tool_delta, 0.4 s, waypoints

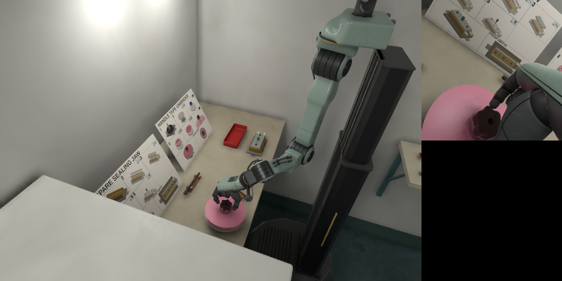R 90 950 800, 0 100 0, -90 -1 44, 37, tips 19 18 149, 21 94 150, 8 53 80, -13 50 70. Camera 1052, 2 61 79, 100 -3 0

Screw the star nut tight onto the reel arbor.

R474475499500500497502t500499500i499501500m500500510r500498509
